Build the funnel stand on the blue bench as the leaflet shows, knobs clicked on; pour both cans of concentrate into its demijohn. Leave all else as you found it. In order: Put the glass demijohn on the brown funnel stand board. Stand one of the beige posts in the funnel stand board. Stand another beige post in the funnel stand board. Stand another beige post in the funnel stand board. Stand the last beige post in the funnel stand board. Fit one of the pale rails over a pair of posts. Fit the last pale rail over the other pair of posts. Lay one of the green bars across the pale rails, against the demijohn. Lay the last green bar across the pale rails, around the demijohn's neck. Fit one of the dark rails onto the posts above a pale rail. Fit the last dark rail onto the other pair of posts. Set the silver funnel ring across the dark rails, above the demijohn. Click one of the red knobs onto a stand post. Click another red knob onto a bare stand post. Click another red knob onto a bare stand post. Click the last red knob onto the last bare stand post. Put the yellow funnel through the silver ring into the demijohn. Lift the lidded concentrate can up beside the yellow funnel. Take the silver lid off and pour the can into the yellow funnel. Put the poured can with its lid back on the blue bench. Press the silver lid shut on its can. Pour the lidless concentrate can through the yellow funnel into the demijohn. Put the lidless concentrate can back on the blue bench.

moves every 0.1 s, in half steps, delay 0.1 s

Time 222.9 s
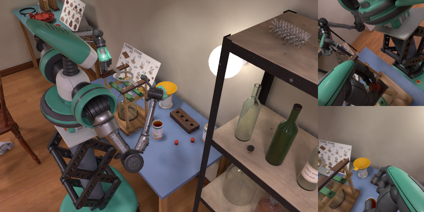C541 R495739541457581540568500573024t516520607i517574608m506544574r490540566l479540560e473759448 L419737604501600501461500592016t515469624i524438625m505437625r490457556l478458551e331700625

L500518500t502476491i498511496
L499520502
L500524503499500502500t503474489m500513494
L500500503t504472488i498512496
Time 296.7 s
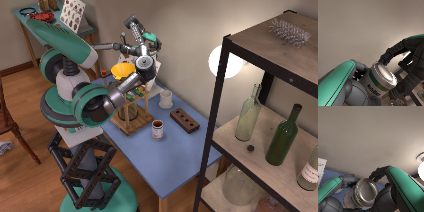C541 R490706610501600499595499531075t515502624i524592626m506592626r490540566l479539559e488679521 L490718610561521423422500438058t514486624i520412628m504413625r487413621l472412610e358721632

Rt500512500i500489500m500489500
Rt500511500i500489500m500489500
Rt500504500i500499500m500500499
Rt501514500i499496500m500497499r500500497l500500498 Lt503474495
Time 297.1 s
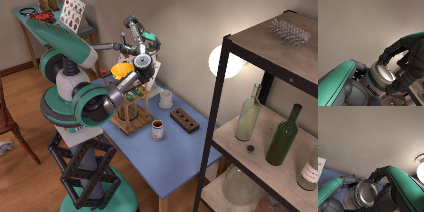C541 R490707610502600497595499531066t515507624i524588626m506587626r490540566l479539559e486679523 L490718611561521423422500438058t514486624i520412628m504413625r487413621l472412610e358721632

Rt501524498i499491500m500492498
Ri499489500m500490499r500500497l501500497
Rt501524497i499486500m500487498r500500497
Ri499485499r500500497l501500498
R500494500m500487498r500500497l500500498
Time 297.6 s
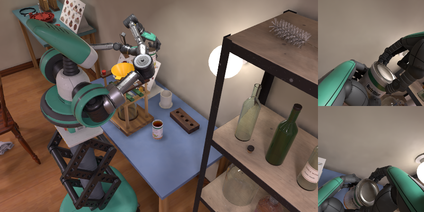C541 R490706610502600497595499531063t515509625i524588626m506587625r490540561l479539556e486679523 L490718611561521423422500438058t514486624i520412628m504413625r487413621l472412610e358721632

R498492499r500500497l500500498
R498490499
R498488499t502525496i499487499r500501497l500501498
R498486499
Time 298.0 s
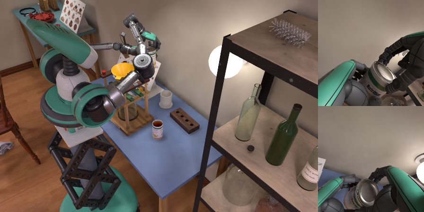C541 R490705610502600497595499531063t515509625i524587625m506586625r490540558l479540553e486678523 L490717611561520423422501438058t516486624i521412628m505413625r488413621l472412610e358720632

R498486499
R498486499r499501499l500501499
R498484499
R497484500e493482500
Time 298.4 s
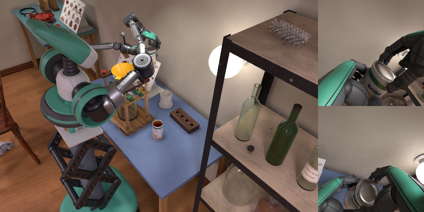C541 R490703610502600497595499531063t515509624i524587625m506586625r490541557l478541552e485677523 L490718610561521423422500438058t516486624i521412628m505413625r487414621l472412610e358721632

R498492499r500502499l500501499e495484496 Lt501472494i500506500m500516498r500504500l500502500
R498496499
hold
hold
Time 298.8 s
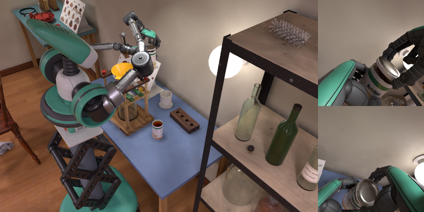C541 R489702611502600497595499531063t515509624i524587625m506586625r490543556l478542551e485675523 L490718610561521423422500438058t516486624i520413627m504413625r487414621l473414610e358721632

hold
hold
hold
hold
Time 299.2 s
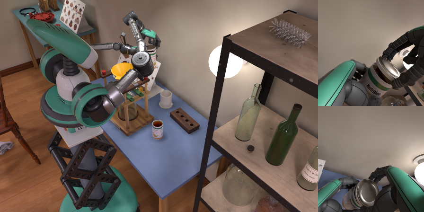C541 R489702611502600497595499531063t515509624i524587625m506586625r490543556l478542551e485675523 L490718610561521423422500438058t516486624i520413627m504413625r487414621l473414610e358721632

R500484500e493486500
R500472500t502521498i498489500m500490499e487472497
R498474499t501518499i498490500m500491499e488476499
Rt501516499i499491500m501492499e494486498
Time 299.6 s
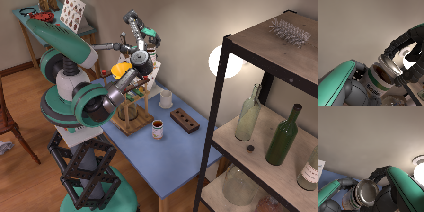C541 R490699611502600497595499531063t515509624i524588625m506586625r490543556l478542551e483671522 L490718611561521423422500438058t516486624i520413627m504413625r487414621l472414610e358720632

Rt501515499i499491500m501493499
Rt501515499i499492500
Rt501514499m500494499
hold
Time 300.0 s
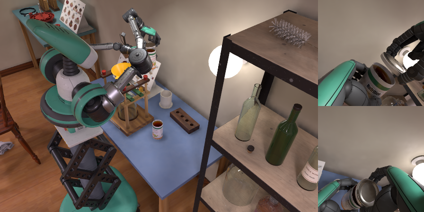C541 R490699611502600497595499531064t515508624i524587625m506587625r490543556l478542551e483671522 L490718610561521423422500438058t516486624i520413627m504413626r487414621l472414610e358721632

Rt501513499i499493500
hold
R501496496
R509484482
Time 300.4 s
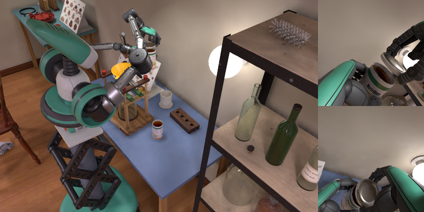C541 R490699611502600497595499531064t516508624i523588625m506587625r490543556l478542551e483671522 L490718610561521423422500438058t516486624i520413627m504413625r487414621l472414610e358721632

R520468465
R533452447
R541442433e525462441 L500492497
R545436428t500512499m500495499e523460434 L498482499502504501500
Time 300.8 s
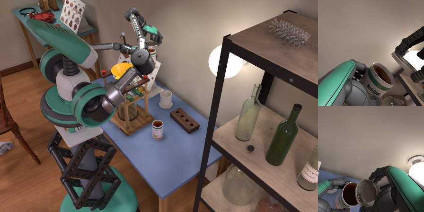C541 R494692603502600497595499531064t516508624i523588625m506587625r490543556l478542551e488667514 L490718611561521423422500438058t516486624i520413627m504413625r487414621l472414610e358720632

R541438433e515460438 L498466499503508500500
R534450448e506468452 L497450500503512500500
R524466465e503478467 L497440500503512500500
R512482484 L499442502503512500500
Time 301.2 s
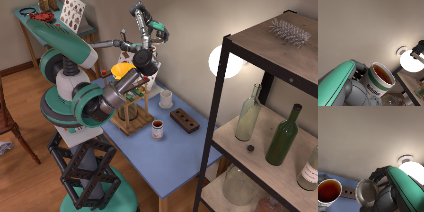C541 R503681591502600497595499531064t515508624i523587625m506587625r490543556l478542551e490660503 L490711610556522420418501443058t516486624i520413627m504413626r487414621l472414610e360720632

Rt500512500m500495500 L499456502501508498500
L499476502
hold
L498496499
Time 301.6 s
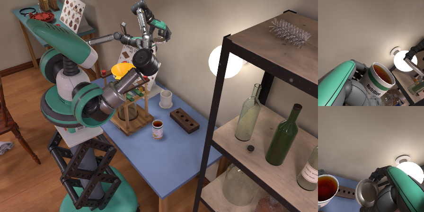C541 R504680590502600497595499531064t515508624i523587625m506587625r490543556l478542551e490660503 L489704610552522418415502447058t516486624i520413627m504413626r487414621l472414610e362719633

hold
hold
hold
hold
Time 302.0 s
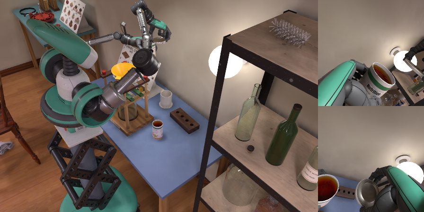C541 R504680590502600497595499531064t515508624i523587625m506587625r490543556l478542551e490660503 L489704610552522418415502447058t516486624i520413627m504413626r487414621l472414610e362719633

hold
B497501500
B487505501
B473511502
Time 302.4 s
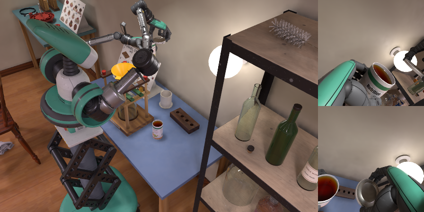C541 R503680590502600497595499531064t515508624i523587625m506587625r490543556l478542551e488660503 L489704610552522418415501447058t516486624i520412627m504413626r487414621l472414610e360719632

R486494495 B461515503
L479490494501500498500 B455517503
B455517503
B461515503
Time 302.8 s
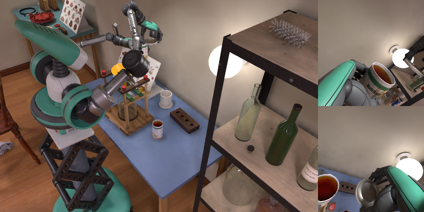C541 R485679586502600497595499532064t515508624i523587625m506587625r490543556l478542551e471660498 L471704606553522418416502446058t516486624i520412627m504413626r487414621l472414610e342719627

B473511502
hold
hold
hold
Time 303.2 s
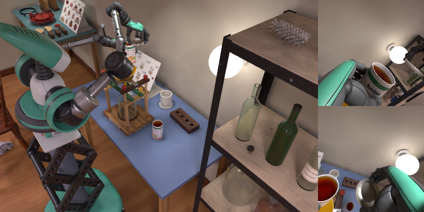C541 R476679584503600497595498532064t515508624i523587625m506587625r490543556l478542551e464660497 L461704604553522418416502446058t516486624i520412627m504413626r487414621l472414610e334719625

hold
hold
hold
hold
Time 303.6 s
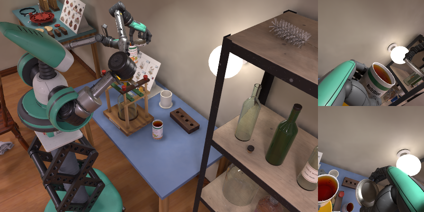C541 R476679584502600497595499532064t515508624i523587625m506587625r490543556l478542551e464660497 L462704604553522418416502446058t516486624i520412627m504413626r487414621l472414610e334719625

hold
hold
hold
hold
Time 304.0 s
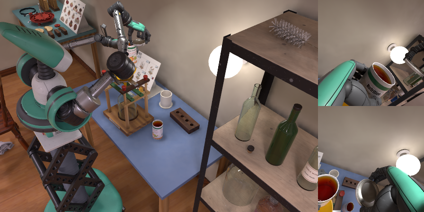C541 R477680584502600497595499532064t515508624i523587625m506587625r490543556l478542551e464660497 L462704604553522418416501446058t516486624i520412627m504413626r487414621l472414610e335719625

hold
hold
hold
hold
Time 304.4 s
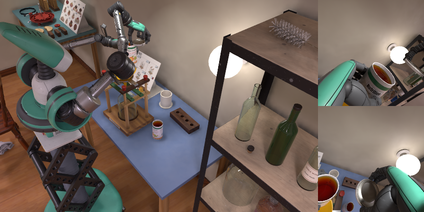C541 R476680584502600497595499532064t515508624i523587625m506587625r490543556l478542551e464660497 L462704604553522418416502446058t516486624i520412627m504413626r487414621l472414610e334719625

hold
hold
hold
hold
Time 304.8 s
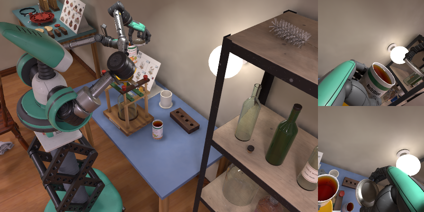C541 R476680584502600497595499532064t515508624i523587625m506587625r490543556l478542551e464660497 L462704604553522418416502446058t516486624i520412627m504413626r487414621l472414610e335719625

hold
L494504495500504500500
L485510490502508501500
L473516489503514500500
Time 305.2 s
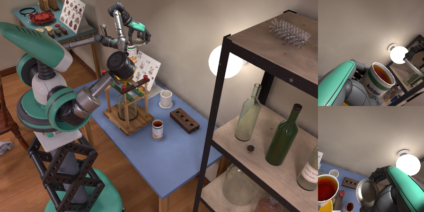C541 R477680584502600497595499532064t515508624i523587625m506587625r490543556l478542551e464660497 L461705603552522417415501447058t516486624i520412627m504413626r487414621l472414610e334720625

L465514493501516498500
L463516502501516498500
L467510510503516500500
L478504516503512500500
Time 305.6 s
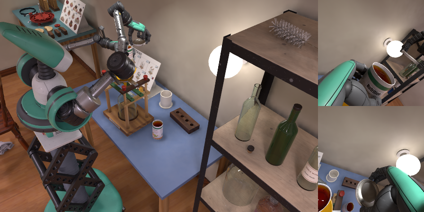C541 R476680584502600497595499532064t515508624i523587625m506587625r490543556l478542551e464660497 L454708603542524412410503457058t516486624i520413627m504413626r487414621l472414610e330722623

L488498516503510500500
L494498511
Rt502512499 L498496503
hold
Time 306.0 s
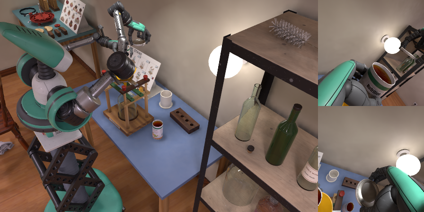C541 R477680584502600497595499532064t515508624i523587625m506587625r490543556l478542551e464660497 L452709605538525411408503461058t516486624i520413627m504413626r487414621l472414610e331723623

hold
hold
hold
hold
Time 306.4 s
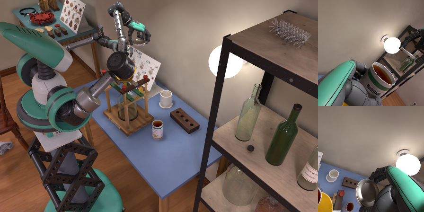C541 R476680584502600497595499532064t516508624i523588625m506587625r490543556l478542551e464660497 L452709605538525411408503461058t516486624i520413627m504413626r487414621l472414610e331723623

hold
hold
Rt500512500
hold
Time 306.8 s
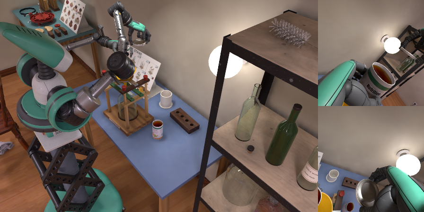C541 R476680584502600497595499532064t516508624i523588625m506587625r490543556l478542551e464660497 L452709605538525411408503461058t516486624i520413627m504413626r487414621l472414610e331723623

hold
L500496503507500498500
L501492506515500497500
L504488508522500494500
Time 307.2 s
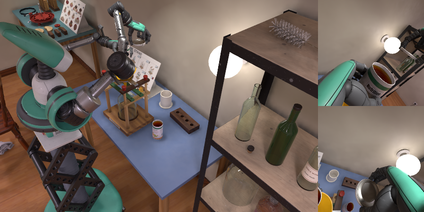C541 R476680584502600497595499532064t516508624i523587625m506587625r490543556l478542551e464660497 L452709606538527412408505461058t516486624i520413627m504413626r487414621l472414610e331722623

L504488508526500493500
L504488508526500493500
L502488507526500493500
L502490507523500493500
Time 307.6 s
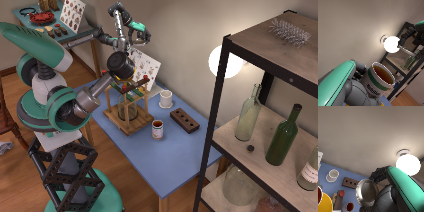C541 R476680584502600497595499532064t516508624i523587625m506587625r490543556l478542551e464660497 L453707608540542419408517464058t516486624i520413627m504413626r487414621l472414610e333721624

L501490506521500493500
Rt499512499 L501492506517500495500
L501494506517500495500
L501496506518500494500
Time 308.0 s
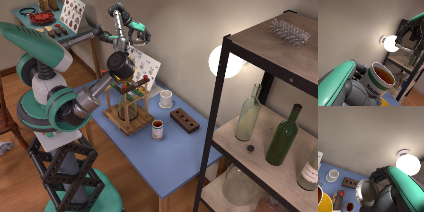C541 R476680584502600497595499532064t515508624i523587625m506587625r490543556l478542551e464660497 L453706609542550424409524466058t516486624i520413627m504413626r487414621l472414610e334720624

L502496507518500494500
L502496507517500495500
L502498507517500495500
L502500507518500494500
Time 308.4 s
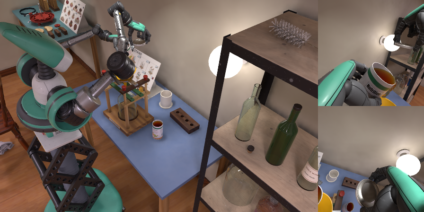C541 R476680584502600497595499532064t514508624i523587625m506587625r490543556l478542551e464660497 L454706611544557430410531469058t516486624i520413627m504413626r487414621l472414610e334720625

L501500508518500494500
L501500508517500495500
L499498507517500495500
Rt502512500 L501498506518500494500
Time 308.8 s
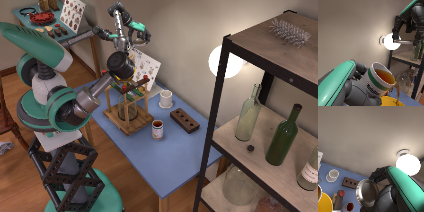C541 R476680584502600497595499532064t514508624i523587625m506587625r490543556l478542551e464660497 L455707613546564438412539474058t516486624i520413627m504413626r487414621l472414610e334719625

L501498506518500494500e496492502
L501500506517500495500
L501500506517500495500
L501502506517500495500
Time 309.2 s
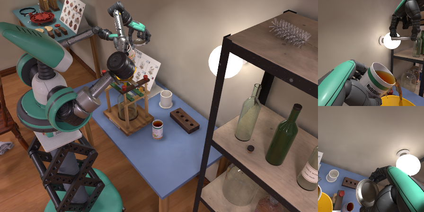C541 R476680584502600497595499532064t515508624i523587625m506587625r490543556l478542551e464660497 L455708615548568445413544478058t516486624i520413627m504413626r487414622l472414610e334718625

L501502506517500495500
L499502504514500495500
L500502503511500496500
L499502502510500497500
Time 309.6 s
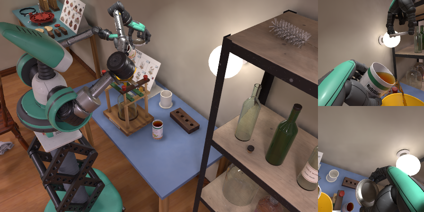C541 R476680584502600497595499532064t515508624i523587625m506587625r490543556l478542551e464660497 L456709616551572453414549483058t517486624i520413627m504413626r487414622l472414610e333719625

L499500502510500497500
L499500502510500497500
L502500501508500496500
L500500500508500496500
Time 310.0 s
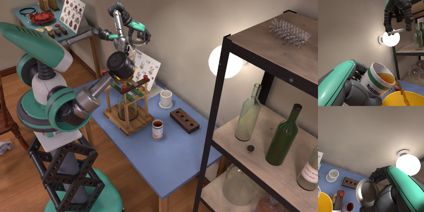C541 R476680584502600497595499532064t515508624i523587625m506587625r490543556l478542551e464660497 L456710617552574457415551487058t517486624i520413627m504413626r487414622l472414610e333719625

L499500502508500496500
L499500502510500497500
L499500502510500497500
L500500500510500497500
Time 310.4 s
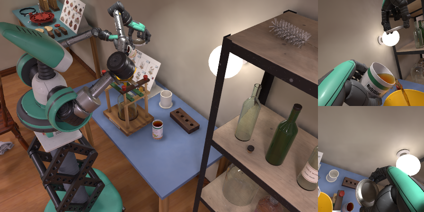C541 R476680584502600497595499532064t515508624i523587625m506587625r490543556l478542551e464660497 L456711617553575462416554490058t517486624i520413627m504413626r487414622l472414610e332719625

L500500500510500497500
L500502500510500497500
L499502502508500496500
L499500502508500496500
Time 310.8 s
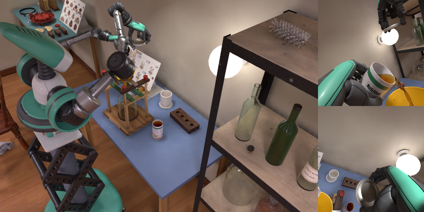C541 R476680584502600497595499532064t515508624i523587625m506587625r490543556l478542551e464660497 L456711618555577467417556493058t517486624i520413627m504413626r487414622l472414610e332719625

L500500500510500497500
L498498499510500497500
L498500499507500498500
L498498499505500497500
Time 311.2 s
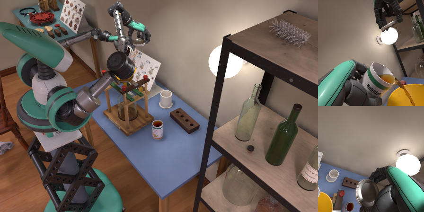C541 R476680584502600497595499532064t515508624i523587625m506587625r490543556l478542551e464660497 L456712618556577472419558497058t517486624i520413627m504413626r487414622l472414610e331719624

L500498500506500499500
L500498500506500499500
L498498499506500499500
Rt500512499 L498500499505500497500
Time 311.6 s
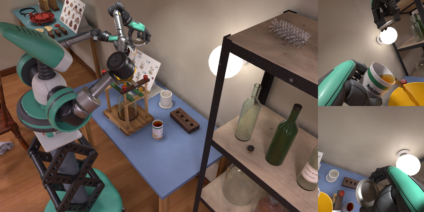C541 R476680584502600497595499532064t515508624i523587625m506587625r490543556l478542551e464660497 L456712618557578474419559498058t517486624i520413627m504413626r487414622l472414610e331719624

L498498499507500498500
L498498499507500498500
hold
L498498496504500498500
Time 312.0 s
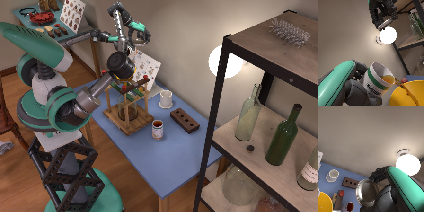C541 R476680584502600497595499532064t515508624i523587625m506587625r490543556l478542551e464660497 L456712618558578477420560501058t517486624i520413627m504413626r487414622l472414610e331719624

L498498496506500499500
L498498499507500498500
L498498499507500498500
hold
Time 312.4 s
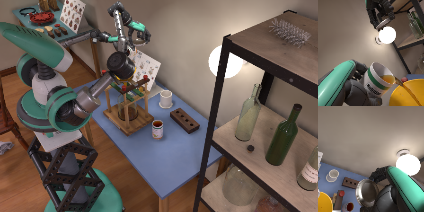C541 R476680584502600497595499532064t515508624i523587625m506587625r490543556l478542551e464660497 L456712618559578481421561503058t517486624i520413627m504413626r487414622l472414610e330718624

L500498497504500498500
hold
L498498499
hold
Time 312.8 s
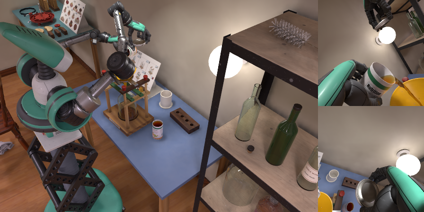C541 R476680584502600497595499532064t515508624i523587625m506587625r490543556l478542551e464660497 L456712618560578482421561504058t517486624i520413627m504413626r487414622l472414610e330718624

hold
hold
hold
hold
